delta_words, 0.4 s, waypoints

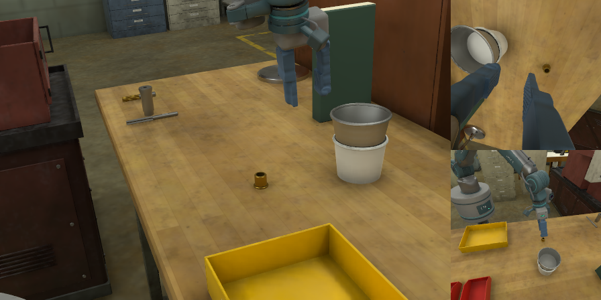R 102 302 860, 7 98 19, -97 11 -23, 42. Camera 491, -3 42 91, 100 7 0

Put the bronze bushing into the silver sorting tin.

R left 76 down 53 near 7 tipaway 7 cw 12 tipleft 6
